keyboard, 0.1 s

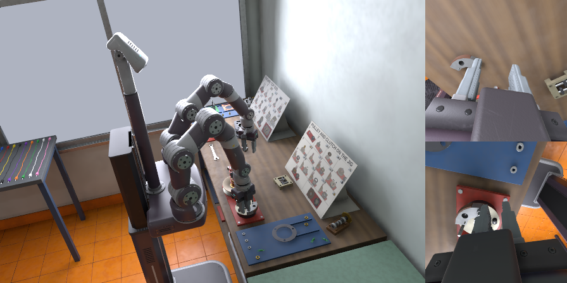R 19 1076 1150, 0 100 0, -82 0 -58, 21. L 80 1071 1604, 1 100 0, 87 0 -49, 46. Base. Camera 1188, -6 53 85, 99 11 0

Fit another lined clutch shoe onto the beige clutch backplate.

R> a12 f5 s18 L> a2 f4 w23 q3
